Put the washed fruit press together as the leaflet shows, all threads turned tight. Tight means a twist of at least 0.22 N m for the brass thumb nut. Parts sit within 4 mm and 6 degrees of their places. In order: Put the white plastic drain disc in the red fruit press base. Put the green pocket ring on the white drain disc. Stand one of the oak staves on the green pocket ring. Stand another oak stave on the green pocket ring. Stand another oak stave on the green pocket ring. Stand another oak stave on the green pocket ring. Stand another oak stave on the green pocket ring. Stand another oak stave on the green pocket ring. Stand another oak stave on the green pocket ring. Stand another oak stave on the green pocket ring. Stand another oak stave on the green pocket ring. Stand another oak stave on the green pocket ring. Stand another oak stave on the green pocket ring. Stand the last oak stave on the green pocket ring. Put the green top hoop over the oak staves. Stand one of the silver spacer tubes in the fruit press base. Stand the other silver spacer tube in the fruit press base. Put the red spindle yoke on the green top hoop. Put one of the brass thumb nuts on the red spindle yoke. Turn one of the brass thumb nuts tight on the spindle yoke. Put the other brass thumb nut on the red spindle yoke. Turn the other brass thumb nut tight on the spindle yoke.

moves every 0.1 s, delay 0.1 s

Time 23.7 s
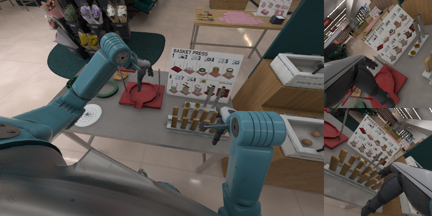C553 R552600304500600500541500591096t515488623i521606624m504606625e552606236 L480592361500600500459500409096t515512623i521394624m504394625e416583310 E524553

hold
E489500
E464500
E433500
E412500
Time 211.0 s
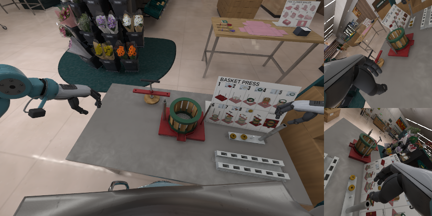C553 R644616322496600503424495565032t515523624i524570626m506571625e628567249 L428595324500600500433500426035t515478624i524428625m506428625e374568250 E497553

R515519497499497499500
R505512499
R501504500500499499500
hold
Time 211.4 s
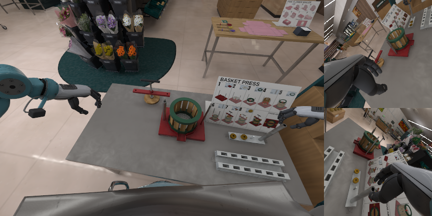C553 R648621321497600502423496563032t515523624i524570626m506571625e627567253 L428595324500600500433500426035t515478624i524428625m506428625e374568250 E497553

hold
R502508501
R503515501t500504500i500496500m500497500
R501517501500500499500t500506500i500494500m500495500
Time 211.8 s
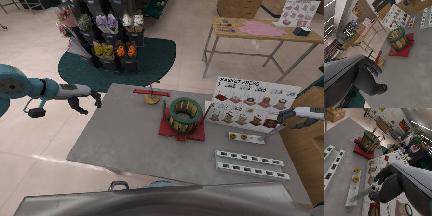C553 R648624321497600502422496563031t515524624i524570626m506570625e626568255 L428595324500600500433500426035t515478624i524428625m506428625e374568250 E497553

R500514501i500494500m500495500
R500509500t500505500i500494500m500495500
Rt500504500i500494500m500495500
Rt500504500i500494500m500495500
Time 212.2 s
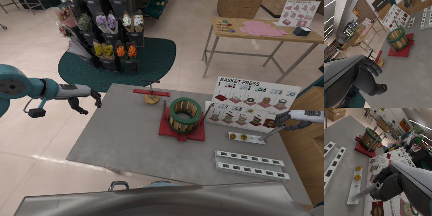C553 R648628321498600502422497563017t515530625i524562626m506564626e625569256 L428595324500600500433500426035t515478624i524428625m506428625e374568250 E497553

Rt500505500i500493500m500495500
Rt501500500i500499499m500495500
Rt501499500m500495500
Rt501505499i499495499m500499499
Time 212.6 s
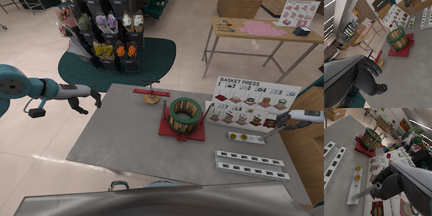C553 R648628321498600502422497563014t515530625i524559626m506559626e625569256 L428595324500600500433500426035t515478624i524428625m506428625e374568250 E497553

R500498500t501512497i499492499m500498498
R500489500
R500478500t500512496m500497498
R497468500i499493497m500496498
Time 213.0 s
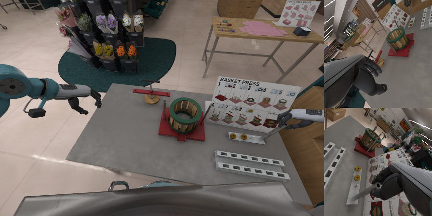C553 R648624321498600502422497563011t515533624i524558626m506559625e626568254 L428595324500600500433500426035t515478624i524428625m506428625e374568250 E497553

R491463502t501512497i498492497m500495498
R480461504t502513496m500494498
R470461506t502515496i498492497m500493497e507489484
R463462507t503515495i498491497
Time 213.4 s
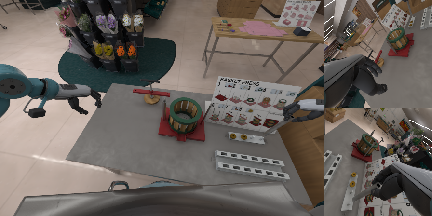C553 R641608323499600502422497563010t514533624i524557626m506559625e629564248 L428595324500600500433500426035t515478624i524428625m506428625e374568250 E497553

R460464509
R459467510
R458468511
R456469511
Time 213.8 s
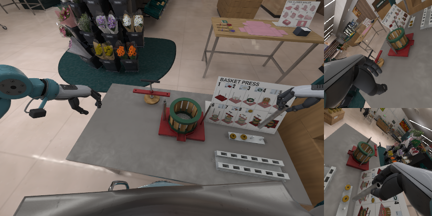C553 R623594327499600502422498563010t515533624i525557626m506559625e631561246 L428595324500600500433500426035t515478624i524428625m506428625e374568250 E497553

R456470512500500501500
R456471513
R456472513
R456472514
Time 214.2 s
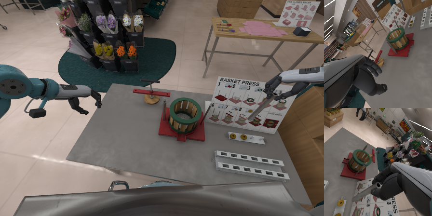C553 R604581332498600502422498563010t515533624i525557626m506559625e632555251 L428595324500600500433500426035t515478624i524428625m506428625e374568250 E497553

R455472514
R455473515
R454475514
R453477514
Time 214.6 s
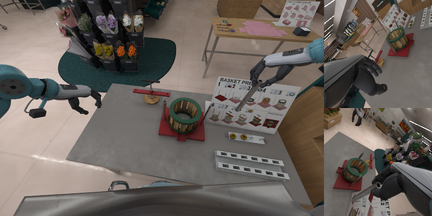C553 R585570338498600502422497563010t515533624i525557626m506559625e627556265 L428595324500600500433500426035t515478624i524428625m506428625e374568250 E497553

R453480514
R455488513
R460498512
R472508508
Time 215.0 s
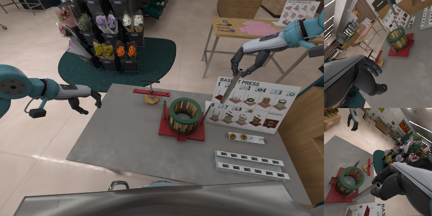C553 R567565344498600502422497563010t515533624i525557626m506559625e618558280 L428595324500600500433500426035t515478624i524428625m506428625e374568250 E497553

R484513504
R493511501
hold
hold
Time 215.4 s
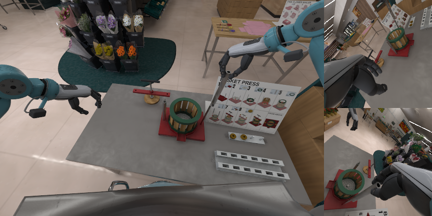C553 R562569345498600502423497563010t515533624i525557626m506559625e616561281 L428595324500600500433500426035t515478624i524428625m506428625e374568250 E497553

hold
hold
hold
hold
hold
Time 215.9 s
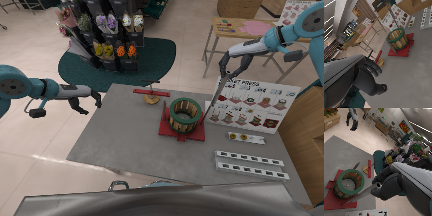C553 R562569345497600502422497563010t515533624i525557626m506559625e616561281 L428595324500600500433500426035t515478624i524428625m506428625e374568250 E497553

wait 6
R499500500
R498501500
R498502500
R498502501
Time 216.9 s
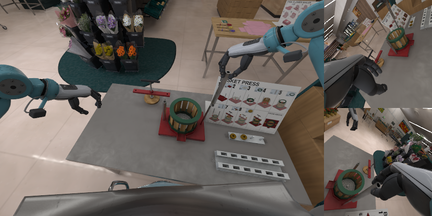C553 R562569345497600502422497563010t515533624i525557626m506559625e616561281 L428595324500600500433500426035t515478624i524428625m506428625e374568250 E497553

R498502501
R497502500
R498503500
R499504500
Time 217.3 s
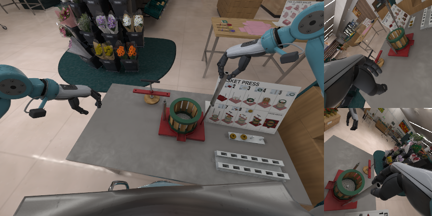C553 R561571345497600502422497563010t515533624i525557626m506559625e616561281 L428595324500600500433500426035t515478624i524428625m506428625e374568250 E497553

R499505500
R499505500
R498504500
R498503500
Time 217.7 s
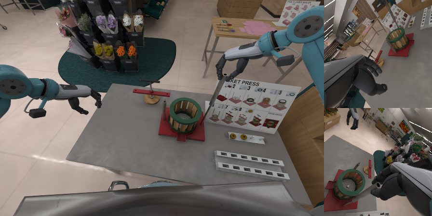C553 R560573345497600502423497563010t515533624i525557626m506559625e616562281 L428595324500600500433500426035t515478624i524428625m506428625e374568250 E497553

R497503500
R497504500
R497504500
R499504500
